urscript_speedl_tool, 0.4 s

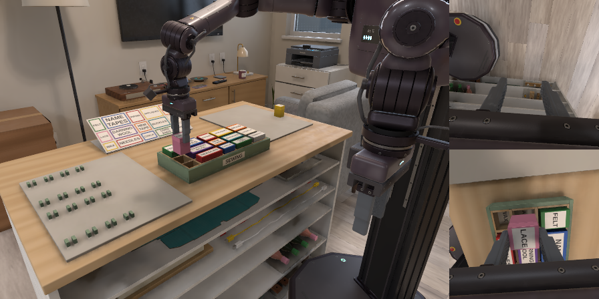R -132 344 858, 0 100 1, -67 0 74, 42. L 230 299 400, 0 100 0, -72 0 -69, 51. Base. Camera 467, 0 41 91, 100 0 0

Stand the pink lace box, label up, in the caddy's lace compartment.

speedl(in_tool([0.000, 0.002, 0.058, 0.00, 0.02, -0.02]), a=5) # right
rq_move(165) # right
speedl(in_tool([0.000, 0.000, 0.000, 0.00, 0.00, 0.00]), a=5) # left
rq_move(137) # left
set_base([0.000, 0.000, 0.000])
